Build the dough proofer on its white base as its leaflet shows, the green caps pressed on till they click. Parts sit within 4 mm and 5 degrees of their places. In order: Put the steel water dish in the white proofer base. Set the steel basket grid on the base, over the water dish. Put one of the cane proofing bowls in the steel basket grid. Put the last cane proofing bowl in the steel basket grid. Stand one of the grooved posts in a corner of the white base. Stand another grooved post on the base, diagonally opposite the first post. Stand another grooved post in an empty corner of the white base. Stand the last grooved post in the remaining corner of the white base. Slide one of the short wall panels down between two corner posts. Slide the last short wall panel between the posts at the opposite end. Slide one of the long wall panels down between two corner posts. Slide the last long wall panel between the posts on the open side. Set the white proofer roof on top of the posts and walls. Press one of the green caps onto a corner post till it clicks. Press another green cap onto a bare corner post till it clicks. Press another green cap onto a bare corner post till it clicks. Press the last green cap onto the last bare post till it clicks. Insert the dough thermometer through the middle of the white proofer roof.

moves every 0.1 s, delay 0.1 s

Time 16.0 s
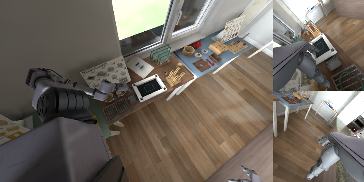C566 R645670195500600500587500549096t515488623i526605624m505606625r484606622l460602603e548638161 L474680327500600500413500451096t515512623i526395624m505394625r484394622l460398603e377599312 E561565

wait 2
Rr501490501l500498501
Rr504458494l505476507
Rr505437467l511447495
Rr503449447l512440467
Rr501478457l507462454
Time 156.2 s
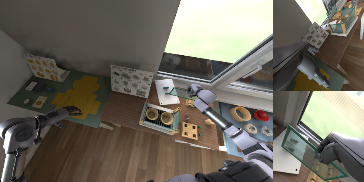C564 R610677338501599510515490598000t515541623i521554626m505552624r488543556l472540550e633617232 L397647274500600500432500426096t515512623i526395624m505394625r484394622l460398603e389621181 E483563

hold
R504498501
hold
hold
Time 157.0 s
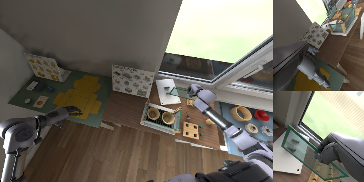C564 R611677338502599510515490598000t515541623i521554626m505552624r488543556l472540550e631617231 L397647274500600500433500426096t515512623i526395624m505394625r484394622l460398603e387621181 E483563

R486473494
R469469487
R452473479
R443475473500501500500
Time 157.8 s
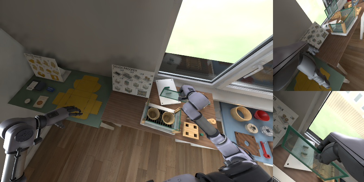C564 R579657323502599511516489598000t515541623i521554626m505552624r488543556l472540550e618632226 L397647274500600500433500426096t515512623i526395624m505394625r484394622l460398603e387621181 E483563

R451478478
R459490482499500500500
R473512489
R487525495499500500500
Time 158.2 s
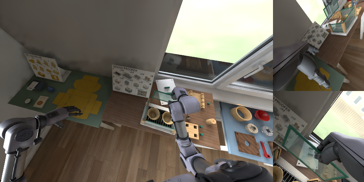C563 R562651315502599511516489598000t516541623i521553626m505552624r488543556l472540550e573653223 L397647274500600500433500426096t515512623i526395624m505394625r484394622l460398603e387621181 E483563

R497522498
R499511500
hold
hold
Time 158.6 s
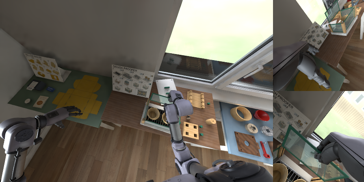C564 R560659314502599510516490598000t516541623i521553626m505552624r488543556l472540550e565654216 L397647274500600500433500426096t515512623i526395624m505394625r484394622l460398603e387621181 E483563

hold
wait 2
R500499501
hold
hold
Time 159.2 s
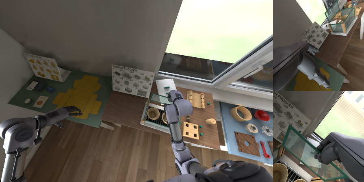C564 R560659314502599510516490598000t516541623i521553626m505552624r488543556l472540550e565654216 L397647274500600500433500426096t515512623i526395624m505394625r484394622l460398603e387621181 E483563

hold
R500503501502500498500
R500506501504500497500
R500506500
R500504500t506538477
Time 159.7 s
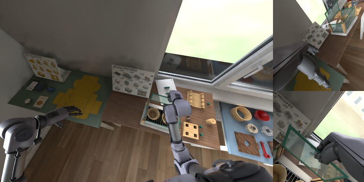C564 R560660315504599513516487598000t516541623i521553626m505552624r488543556l472540550e563654214 L397647274500600500433500426096t515512623i526395624m505394625r484394622l460398603e387621181 E483563

R500502501
R500502500
R500502500
R500503500
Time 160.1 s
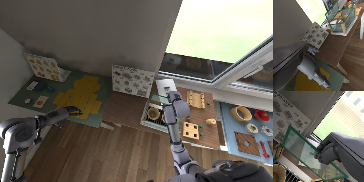C564 R560661315504599513516486598000t515541623i521553626m505552624r488543556l472540550e563654213 L397647274500600500433500426096t515512623i526395624m505394625r484394622l460398603e387621181 E483563

R500505500
R500506500
R500504500
hold
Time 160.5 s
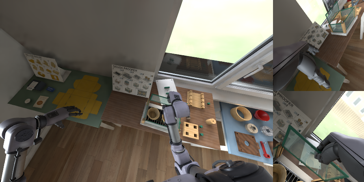C564 R560663315504599514516486598000t515541623i521553626m505552624r488543556l472540550e564654212 L397647274500600500433500426096t515512623i526395624m505394625r484394622l460398603e387621181 E483563

hold
R500516500
R500534500
R500547499501500499500
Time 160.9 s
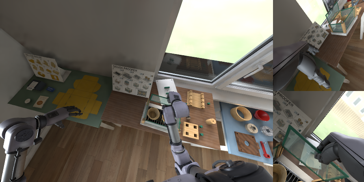C563 R560666315504599514516486598000t515541623i521553626m505552624r488543556l472540550e564654211 L397647274500600500433500426096t515512623i526395624m505394625r484394622l460398603e387621181 E483563

R500550499
R500549499
R501543499
R500529500
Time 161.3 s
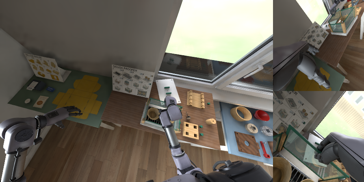C564 R560686315505599514516485598000t515541623i521553626m505552624r488543556l472540550e566652205 L397647274500600500433500426096t515512623i526395624m505394625r484394622l460398603e387621181 E483563

R500517500
R500507500
hold
Rt506538478
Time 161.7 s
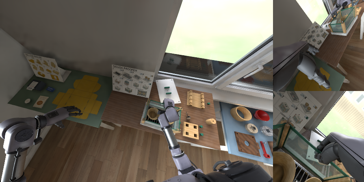C564 R560694315505599515516485598000t515541623i521553626m505552624r488543556l472540550e567652204 L397647274500600500433500426096t515512623i526395624m505394625r484394622l460398603e387621181 E483563

hold
R500501500t504530485i498479489m500485490
R500500500t501511496i499493497m500494497
Rt500500499i500501500m500501500
Rt500500499
Rt500500499i500501500m500501500
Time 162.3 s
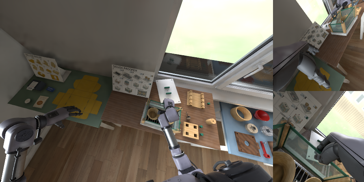C564 R560694315505599514516485598001t515539623i521555626m505553624r488543556l472540550e567652204 L397647274500600500433500426096t515512623i526395624m505394625r484394622l460398603e387621181 E483563

R500499500t501500500
R500496500t500498500i500503500m500503500
R500484500t500494500i501508499m500507500r500499503l500499503
R501472502500499500500t499490501i501510500m500511501r500498506l501498505
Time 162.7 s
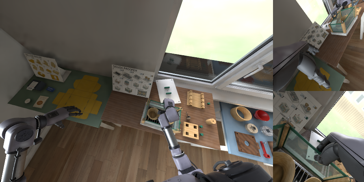C564 R560693315505599514516485598005t516537623i521557626m505555624r488543556l472540550e566652204 L397647274500600500433500426096t515512623i526395624m505394625r484394622l460398603e387621181 E483563

R506463514499498501500t500488501i501511500m500512501r500497507l501498506
R514464528498496501500t500488501i501510500m500512501r500498506l500499505
R522475544497494500500t500489500i501510500m500511500r500499504l500499504
R527490554495492501500t500489500i501510500m500511500r500500503
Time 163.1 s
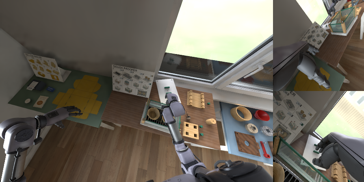C564 R563679322504599513512486598032t515523624i523570625m505570625r489540564l473538557e572653211 L397647274500600500433500426096t515512623i526395624m505394625r484394622l460398603e387621181 E483563

R529502559495492501500t500489500i501511500m500511500
R529508558495492501500t500488500i501511500m500511500
R527516555496492501500t500488500i501511500m500511500
R525520550497493501500t500489500i501511500m500511500
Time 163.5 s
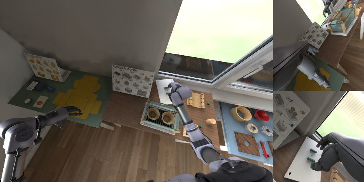C564 R575681346501600505500495600060t515509624i524584626m505584625r489540566l473537559e590648237 L397647274500600500433500426096t515512623i526395624m505394625r484394622l460398603e387621181 E483563

R516525533498496500500t500489500i501510500m500511500
R507527515499498500500t500489500i501510500m500511500
R500520502t500489499i501510499m500511499
Rt500491498i501507499m500510499
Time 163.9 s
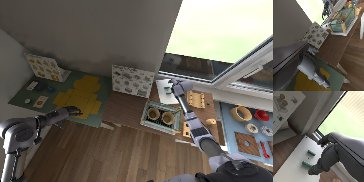C564 R581691357500600502495498600089t515495624i525598626m505598626r489540566l473537559e589644251 L397647274500600500433500426096t515512623i526395624m505394625r484394622l460398603e387621181 E483563

R500502500t500495499i501506499m500506500
hold
hold
R500503500e500504499 L500503500e500503500
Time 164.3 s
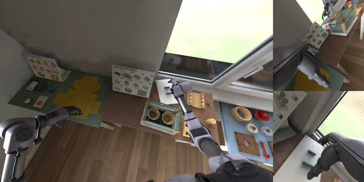C564 R581691357500600503495497600096t515488623i526606624m505606625r489540566l473537559e589645251 L397647274500600500433500426096t515512623i526395624m505394625r484394622l460398603e387621181 E483563

R500510500e500510499 L500510500e500510500
R500518500e500518499 L500518500e500518500
R500524500e499523499 L500525500e501524500
R500529500e498525499 L500529500e503527500
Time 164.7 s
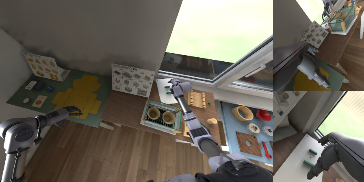C563 R581692357500600503495497600096t515488623i526606624m505606625r489540566l473537559e588643251 L397648274500600500433500426096t515512623i526395624m505394625r484394622l460398603e387620181 E483563

R500528500e498524499 L500528500e503526500
R500523500e499522499 L500523500e501523500
R500520500e500521500 L500520500e500520500
R500520500e500521499 L500519500e499520500
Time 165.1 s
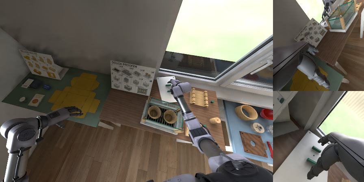C564 R581693357500600503495497600096t515488623i526606624m505606625r489540566l473537559e588644251 L397649274500600500432500426096t515512623i526395624m505394625r484394622l460398603e388621181 E483563

R500521500e500522499 L500521500e499521500
R500518500e501522500 L500518500e498520500
R500513500e502519500 L500513500e497515500
L500506500
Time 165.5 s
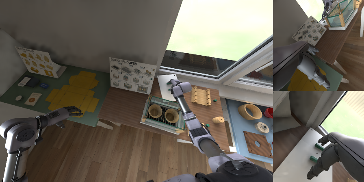C564 R581692357500600503495497600096t515488623i526606624m505606625r489540566l473537559e588644251 L397648274500600500433500426096t515512623i526395624m505394625r484394622l460398603e387621181 E483563

hold
hold
hold
hold
R506499514499498500500
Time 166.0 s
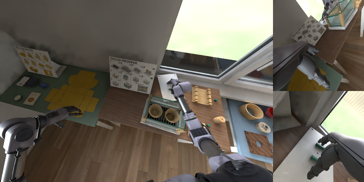C564 R581691357500600503495497600096t515488623i526606624m505606625r489540566l473537559e589645251 L397647274500600500433500426096t515512623i526395624m505394625r484394622l460398603e387621181 E483563

R512499527498496500500
R514504531498496500500
R510511521
R505512510499499500500
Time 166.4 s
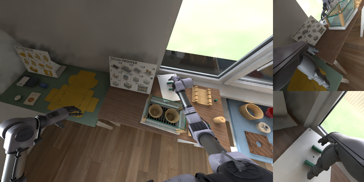C563 R584692366500600501491499600096t515488623i526606624m505606625r489540566l473537559e587641260 L397648274500600500433500426096t515512623i526395624m505394625r484394622l460398603e387621180 E483563

hold
hold
hold
hold
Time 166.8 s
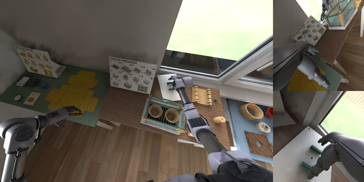C563 R586695368500600500490500599096t515488623i526606624m505606625r489540566l473537559e586639264 L397648274500600500433500426096t515512623i526395624m505394625r484394622l460398603e387621181 E483563

hold
hold
R500501500
hold
hold
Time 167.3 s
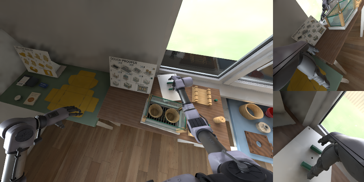C564 R586695368500600500490500599096t515488623i526606624m505606625r489540566l473537559e586639264 L397648274500600500433500426096t515512623i526395624m505394625r484394622l460398603e387621181 E483563

hold
R500506500t500503501i499494501m500497500
R500513499t500504501i499493501m500495500
R500516499t500504501i499493501m500495500
R500515500t500504501i500495500m500495500
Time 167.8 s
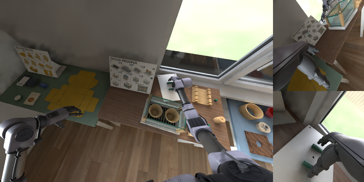C564 R586698368500600500490500599095t515491624i525599625m505603625r489540566l473537559e585640264 L397648274500600500433500426096t515512623i526395624m505394625r484394622l460398603e387621181 E483563

R500511501t500506500i500495500m500495500
R500507500i500496500m500495500
Rt500499500i500501500m500495500
Ri500502500m500495500
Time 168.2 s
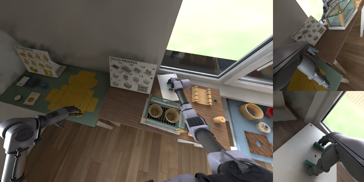C564 R586702368500600500490500599086t515495624i525596625m505597625r489540566l473537559e583640265 L397648274500600500433500426096t515512623i526395624m505394625r484394622l460398603e387621181 E483563

Rt500504501i500498500m500499500
Rt501524501i499488501m500491500r500500499l500500499
Rt502542498i498479501m500482499r500500497l500500498
Rt503553493i498472500m500473497l500500497
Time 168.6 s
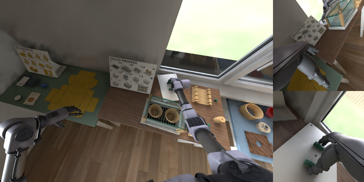C564 R586702368500600500490500599083t515497625i525595625m505596625r489540565l473537559e583640265 L397648274500600500433500426096t515512623i526395624m505394625r484394622l460398603e387621181 E483563

R500492500m500473496r500500497
R502478499i498471499r500500497l500500498
R504460499l500500498
R507443498m500472496r500500497l500500498
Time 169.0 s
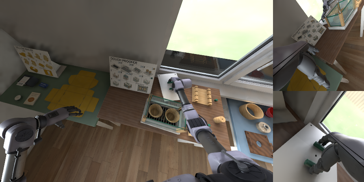C564 R586697367500600500490500599082t514499625i525595625m505596625r489540561l473537556e585640264 L397647274500600500432500426096t515512623i526395624m505394625r484394622l460398603e387621181 E483563

R508434498
R509432497r500501497l500501498
R508432496500498501500
R508432495500495500500
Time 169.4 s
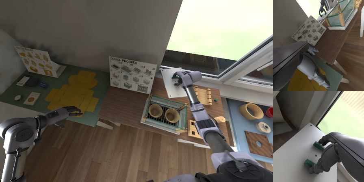C564 R589672366500600500490500599082t514499625i525595625m505595625r488541558l473538553e596637261 L397647274500600500433500426096t515512623i526395624m505394625r484394622l460398603e387621181 E483563

R505438492500486500500r500501498l500501499
R501450488500476500500
R498462485499468500500
R496471484499466501500t505550492r500501500l500501499
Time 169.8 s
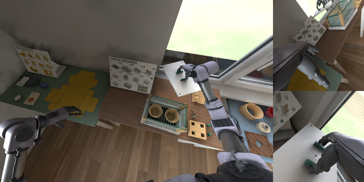C564 R590649362501600501466500594082t514499625i525595625m505595625r488542556l473539552e611626262 L397648274500600500433500426096t515512623i526395624m505394625r484394622l460398603e387621181 E483563

R495479487500470501500
R496485490500477501500
R498489494500484501500
hold
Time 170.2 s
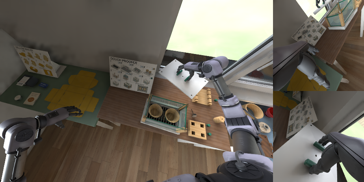C564 R589642356500600500433500574082t514499624i525595625m505595625r488543556l472540551e621615263 L397648274500600500433500426096t515512623i526395624m505394625r484394622l460398603e387621181 E483563

hold
hold
hold
B493501500
B482504500
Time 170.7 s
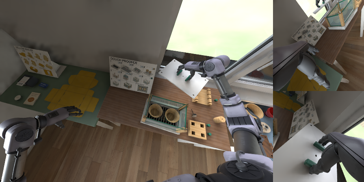C564 R589642356500600500430500572082t514499624i525595625m505595625r488543556l472540551e622613263 L397648274500600500433500426096t515512623i526395624m505394625r484394622l460398603e387621181 E483563

R500500498 B468508500
B457512500
Rt506550493 B447514500
B441516501
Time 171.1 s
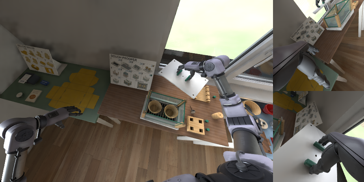C563 R589641356500600500430500572082t514499624i525595625m505595625r488543556l472540551e622613263 L397647274500600500432500426096t515512623i526395624m505394625r484394622l460398603e387621180 E483563

B437516501
B435517500
B439516500
B444515500
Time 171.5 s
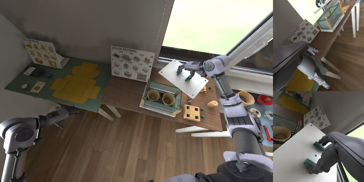C564 R589642356500600500431500572082t516498625i525595625m505595625r488543556l472540551e622613263 L397648274500600500433500426096t515512623i526395624m505394625r484394622l460398603e387621181 E483563

B452513500
B462510500
B475506500
B489503500
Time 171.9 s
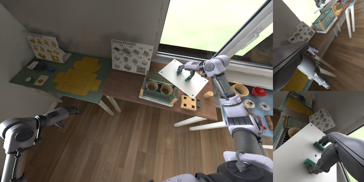C564 R589642356500600500431500572082t516498625i525595625m505595625r488543556l472540551e622613263 L397648274500600500433500426096t515512623i526395624m505394625r484394622l460398603e387621181 E483563

hold
hold
Rt503551493m500473496
hold
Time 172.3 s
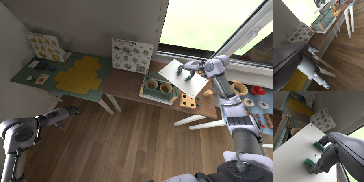C563 R588642356500600500431500572082t516499625i525595625m505595625r488543556l472540551e622613263 L397647274500600500433500426096t515512623i526395624m505394625r484394622l460398603e387621180 E483563

hold
hold
R492489500500497500500
R481482500500493500500
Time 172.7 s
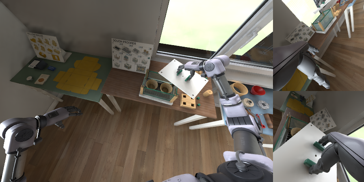C564 R589642356500600500431500572082t515499624i525595625m505595625r488543556l472540551e622613263 L397648274500600500433500426096t515512623i526395624m505394625r484394622l460398603e387621181 E483563

R460489501500485500500
R443504500500478500500
R432511499500475500500
R432512499500474500500
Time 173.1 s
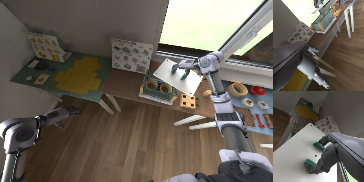C564 R574639356500600500418500557082t515499624i525595625m505595625r488543556l472540551e610620270 L397648274500600500432500426096t515512623i526395624m505394625r484394622l460398603e387621181 E483563

R448517500500480500500
R465522500500487500500
R483521499500493500500
R494514500
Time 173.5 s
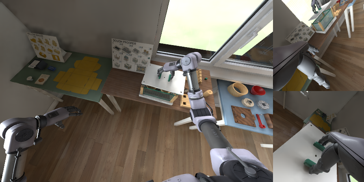C564 R552646356500600500405500531082t515499624i525595625m505595625r488543556l472540551e586629277 L397647274500600500432500426096t515512623i526395624m505394625r484394622l460398603e387621181 E483563

R500506500
hold
hold
hold
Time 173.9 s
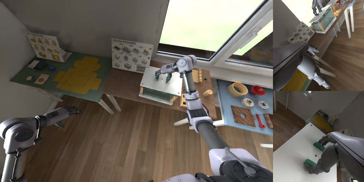C564 R550651355500600500404500529082t515499624i525595625m505595625r488543556l472540551e584631277 L397648274500600500433500426096t515512623i526395624m505394625r484394622l460398603e387621181 E483563

hold
hold
R500498501
hold
R500498501
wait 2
R500500500
R500502500501501500500
R500505500
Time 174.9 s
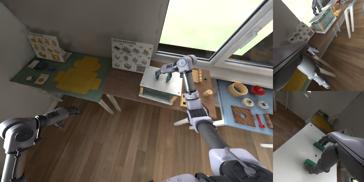C564 R550651355500600500404500529082t515499624i525595625m505595625r488543556l472540551e584631277 L397648274500600500433500426096t515512623i526395624m505394625r484394622l460398603e387621181 E483563

R500506500
R500509500
R500510500
R500511500
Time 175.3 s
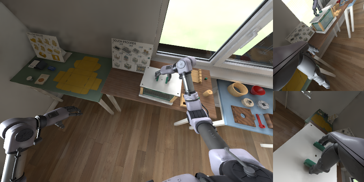C564 R550654355500600501405499530082t515499624i525595625m505595625r488543556l472540551e584632275 L397648274500600500433500426096t515512623i526395624m505394625r484394622l460398603e387621181 E483563

R500510500
R500507501
R500505501
hold
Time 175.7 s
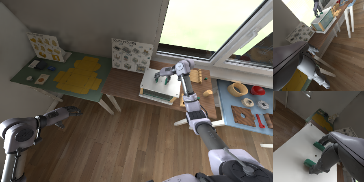C564 R550658355500600501405499530082t515499624i525595625m505595625r488543556l472540551e583633274 L397648274500600500433500426096t515512623i526395624m505394625r484394622l460398603e387621181 E483563

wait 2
R500500500t501526500i499486501m500486499
R500499500t501500500i500499500m500499500
Rt500499500i500501500m500501500
hold
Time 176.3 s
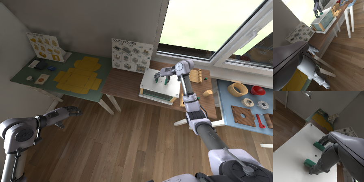C564 R550659355499600501405499530083t515497624i525595625m505595625r488543556l472540551e583633274 L397648274500600500433500426096t515512623i526395624m505394625r484394622l460398603e387621181 E483563

Rt500501500i500501500m500501500
R500497500i500501500m500501500
R500489500t500497500i500505500m500505500
R500480500t500495500i501506500m500506500r500498505l500499504
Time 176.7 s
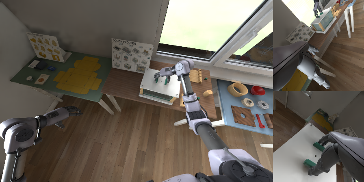C564 R550658355500600501405499530088t515495624i525598625m505598625r488543556l472540551e583633274 L397648274500600500433500426096t515512623i526395624m505394625r484394622l460398603e387621181 E483563

R500477501t500495500i500504500r500499505l501498505
R500480500t500498500m500502500r500499505l501498506
R500488500r500499505l500499504
Rr500499505l500500503
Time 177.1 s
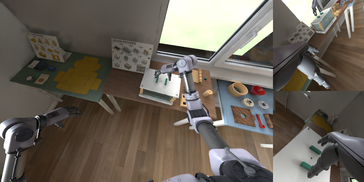C563 R550649355500600501405499530096t515490624i526603625m505603625r489541562l473538557e584631276 L397648274500600500433500426096t515512623i526395624m505394625r484394622l460398603e387621181 E483563

R500499500
Rl500500501
R500498500t500503501i500498501m500499500
R501488500t500506500i499495500m500495500
